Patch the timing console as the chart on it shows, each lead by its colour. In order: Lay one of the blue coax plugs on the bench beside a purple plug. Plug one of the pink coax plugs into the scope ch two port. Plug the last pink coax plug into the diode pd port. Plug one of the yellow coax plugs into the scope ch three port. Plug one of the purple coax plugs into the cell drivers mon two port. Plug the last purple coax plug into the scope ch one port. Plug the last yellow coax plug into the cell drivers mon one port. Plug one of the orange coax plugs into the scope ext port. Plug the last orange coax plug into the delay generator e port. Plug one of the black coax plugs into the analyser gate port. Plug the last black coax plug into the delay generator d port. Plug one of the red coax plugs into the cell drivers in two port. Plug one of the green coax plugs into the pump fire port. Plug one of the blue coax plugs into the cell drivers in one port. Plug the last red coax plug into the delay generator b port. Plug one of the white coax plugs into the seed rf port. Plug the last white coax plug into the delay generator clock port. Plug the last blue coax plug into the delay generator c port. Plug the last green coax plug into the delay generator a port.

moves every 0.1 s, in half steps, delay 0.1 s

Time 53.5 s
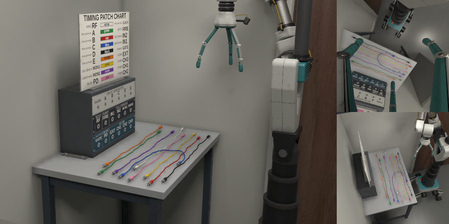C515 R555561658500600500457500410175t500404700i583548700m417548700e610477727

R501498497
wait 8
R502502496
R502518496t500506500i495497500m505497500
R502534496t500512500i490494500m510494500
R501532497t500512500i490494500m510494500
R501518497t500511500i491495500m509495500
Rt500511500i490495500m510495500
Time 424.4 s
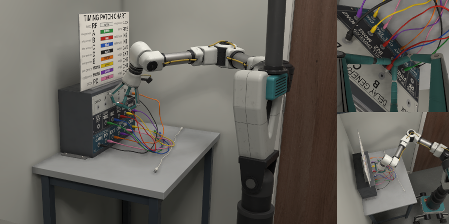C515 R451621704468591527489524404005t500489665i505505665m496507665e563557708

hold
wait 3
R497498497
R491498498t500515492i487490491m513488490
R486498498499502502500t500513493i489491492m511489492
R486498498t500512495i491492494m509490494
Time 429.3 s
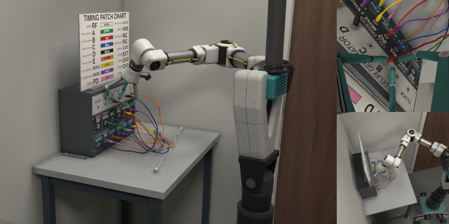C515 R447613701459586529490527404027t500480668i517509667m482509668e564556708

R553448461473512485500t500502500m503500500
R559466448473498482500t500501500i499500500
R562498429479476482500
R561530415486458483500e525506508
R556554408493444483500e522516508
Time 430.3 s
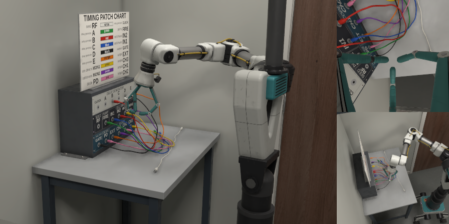C515 R470622670478597499538508408023t500482667i516509667m484509668e569555710

R552568404503432487500
R552568404505432486500
R552568404507434485500
R550566406507434485500
R550566406508434488500
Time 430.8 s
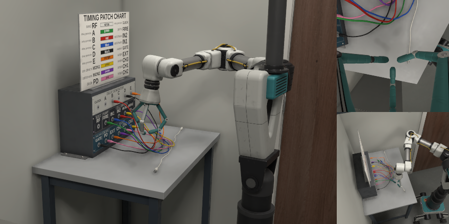C515 R482637650490599495577505437023t500482667i516509667m484509668e563560708

R550564409509436489500e450522478
R549564410511436491500
R545558417509442492500
R533540441507458495500
R518520468
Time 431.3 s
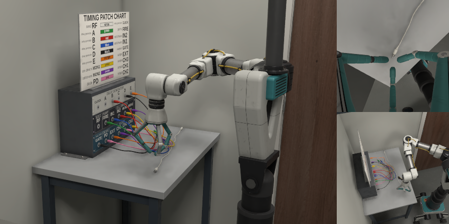C515 R492650632499600499597501478023t500482667i516509667m484509668e551565703

hold
hold
hold
R501520514
R503542527501502498500
R505560536
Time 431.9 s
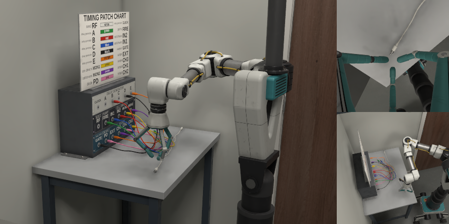C515 R493652630499600500599501484023t500482667i516509667m484509668e549567702

R507562535
R504554522
R504544514500500500500
R502532504
R501524498
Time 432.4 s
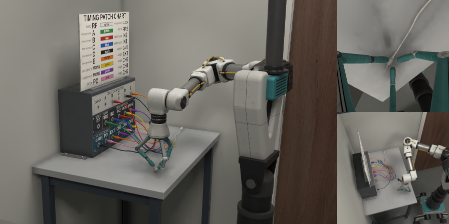C515 R494664637500600500598500483023t500482667i516509667m484509668e553574704

hold
hold
hold
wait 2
R500498494
hold
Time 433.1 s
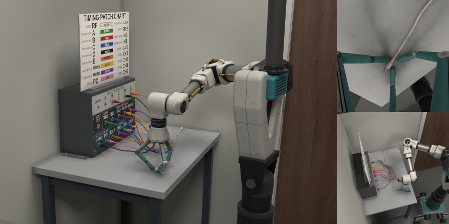C515 R494668637500600500598500483023t500482667i516509667m484509668e554576703

hold
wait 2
Rt500505500i496497500m505498500
hold
Rt500505500i496497500m505498500
Rt500499500i496498500m500499500
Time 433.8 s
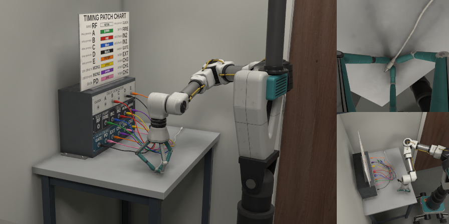C515 R494668636500600500599500483016t500486668i513507667m488508668e553576703

Rt500502499i498499499m501498499
Rt500505497i495497497m505496497
Rt500509495i493496495m509495494
Rt500509495i492495495m509494494
hold
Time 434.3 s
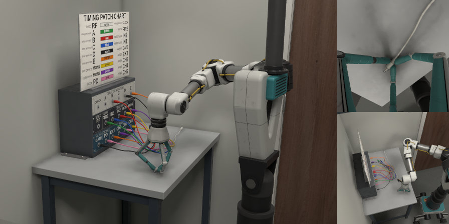C515 R494668636500600500598500483009t500487667i508506666m492507666e553576703

hold
Ri496495497
hold
R500496497t500509495i495494496m506493495
R500484497500502500500t500514492i490491492m512490492
R500470497500504500500t500515492i489491492m512489491
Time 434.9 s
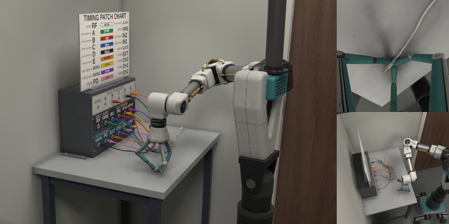C515 R494668636500600500598500483007t500488666i505506665m494507665e553576703

R494450500499508502500
R486434504499512502500e508462507
R471422512497514503500e506454505
R455418519497516503500e499450502
R441418525497516503500t500513493i488490491m511488491
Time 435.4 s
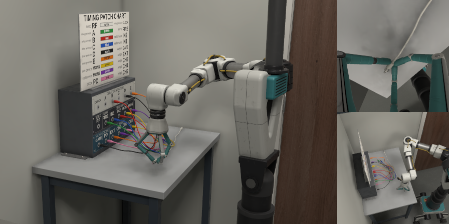C515 R492658637499600499597501477006t500489665i505506665m495508665e554570704

R433418532497518503500
R429416533496522505500
R430418535496526507500
R432424536496530507500
R435436539495534509500
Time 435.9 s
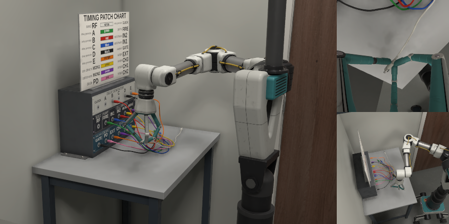C515 R478641644496600497593503463005t500489665i505506665m495507665e552561704

R435454539496540510500
R439472540497546513500
R443486538498548514500e506498502
R450492536497550516500
R458496535498550514500
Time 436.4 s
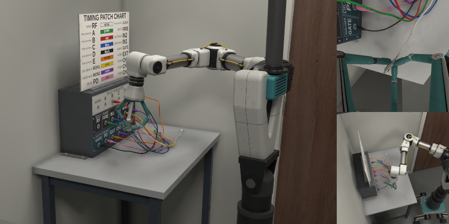C515 R464632653487599496578508438005t500489665i505506665m495507665e552559703

R467498532500550516500
R474498530500550516500
R482496527501550517500
R489496525502550515500
R492496522504550514500
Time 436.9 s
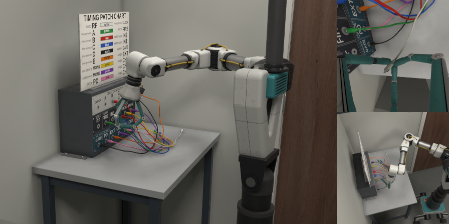C515 R456632660476597502549514414005t500489665i505506665m495507665e553560704

R489496525505550515500m511487490
R483496525505550515500e494500498
R477498530507550514500e487502494
R471498530508548512500
R467508529508542509500
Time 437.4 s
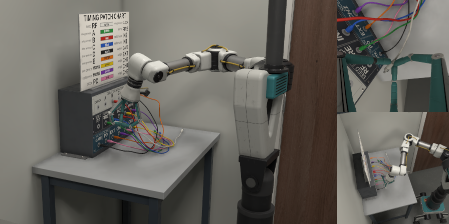C515 R453631667469594515513520403005t500489665i505506665m495507665e553561704

R465520528506534508500
R462534525505524507500
R460546521
R463546515
R467542511
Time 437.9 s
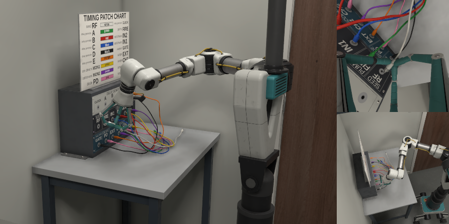C515 R445636675469591526489524403005t500489665i505506665m495507665e547564701

R476526506
hold
R497502497
hold
Rt500512494m511486490
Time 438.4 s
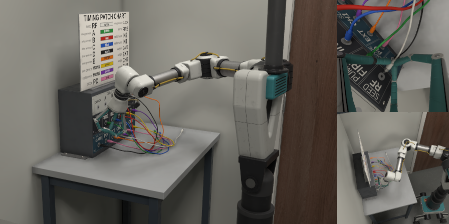C515 R440642676469591526489524404005t500489665i505506665m495507665e544568699

hold
R498498499t500511495i491491492m508487491
R494496498t500509496i492492493m507488492
R490496499500502500500t500508497i493493494m506489493
R487494499i494494495m505490494
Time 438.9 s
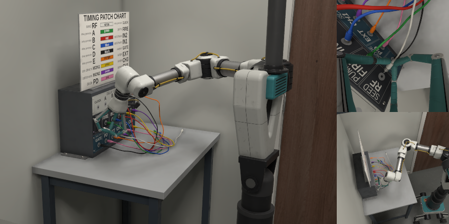C515 R440642676468591526489524404005t500488666i505506665m495507665e544568699

R487494499t500508497i495494495m504490494
R487494499m504490495
R489492498t500508497i496494496
R490490499500500500500i496495496m503491495
R494488500
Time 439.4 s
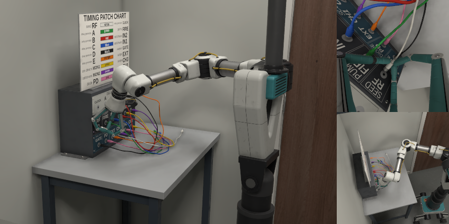C515 R437642677469591526488524404006t500487667i505505665m495507665e542568697

R497486503500500503500
R499486504502500504500m502491496
R499482502502500504500
R498482496502500504500
R497484492503498503500
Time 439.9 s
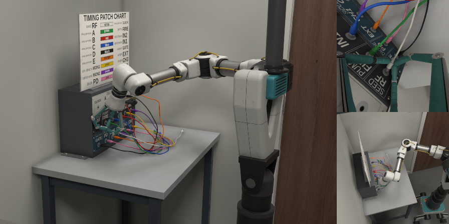C515 R437639677467591527488524404007t500487668i506505665m496507665e543567698

R495486488503494503500
R493490486506490502500
R493494486507488504500t500509495i494496497m501490496e502494501
R494496489509490508500
R494496492508492509500
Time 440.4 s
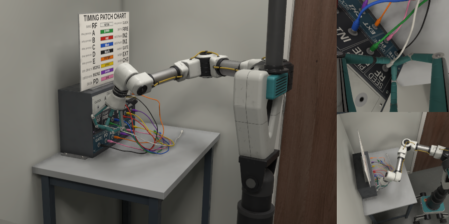C515 R436638676464589528492527404007t500487668i506505664m495506665e543566698

R495496493t500510495m505494496
hold
hold
hold
R495498496t500512493i493493496m508492494
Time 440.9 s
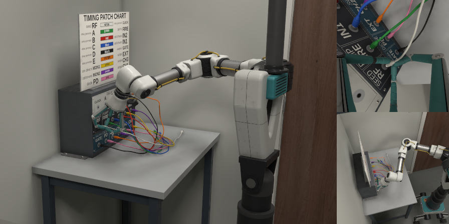C515 R435637675459586529494530405007t500487667i505506664m494506666e544567699

R493498496t500519488i486488490m516488488
R490500496t500524483i480485484m522484482
R487498497
R486498498t500522486i479484483
R483498498
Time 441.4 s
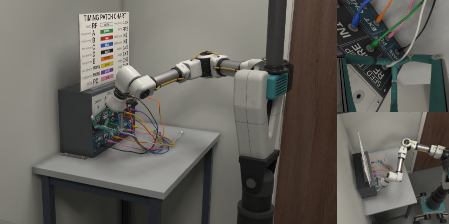C515 R435638675459586529494530405005t500490664i504507665m496507665e544567698

R482498500
R483498498
R484496497
hold
hold
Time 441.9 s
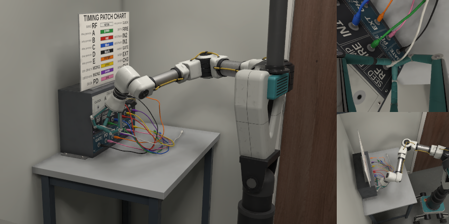C515 R434638676459586529494530405005t500490664i505508665m496508665e543567698

R488496495t500521487i480484483m520484483
R492496493t500515492i486487489m513488489
R495496493t500502499i500495497m500496497
R499496492t500493503i510501502m490501502
R505494488498502499500t500492503i511502502m487502502
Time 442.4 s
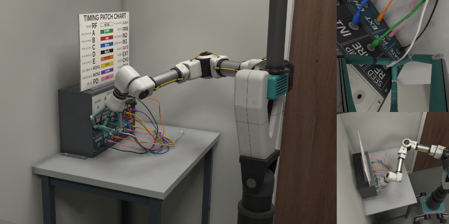C515 R434638676459586529494530405007t500488664i505508665m496507665e543567698

R513490488497504500500t500493503i511502503m486502503
R522480484493510499500t500496502m487502503
R530466481490516496500t500500501i501500500m489501502
R541448480481524491500t500502500i499500500
R551432484475530489500t500502499m501500500
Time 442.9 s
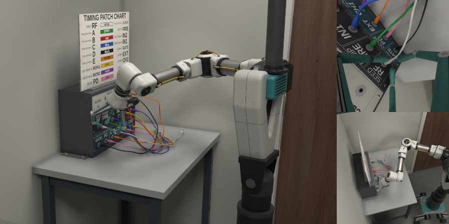C515 R437635673461588528489526404028t500481668i517509667m479510668e544566699

R568422504472538486500m505499500e531456519
R583424527475544486500
R593432560479548487500
R599446584484552488500
R597468608488556489500
